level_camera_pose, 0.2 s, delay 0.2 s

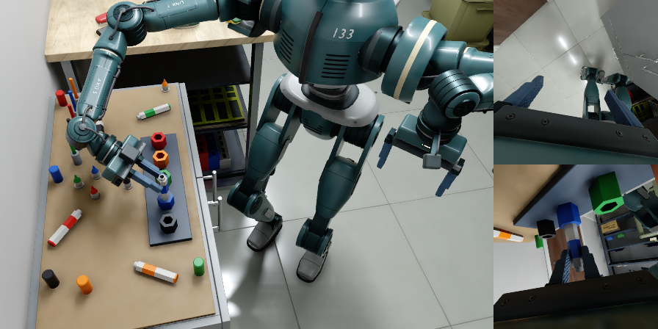R -171 831 630, 82 51 -26, 31 -1 95, 22. L 350 662 536, 0 100 0, -84 0 55, 110. Base. Camera 939, 3 77 64, 100 -4 0
R457708408582551474531499595022 L587666384500600500416500555110 B500500500

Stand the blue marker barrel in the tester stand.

R457710408582551474531499595000
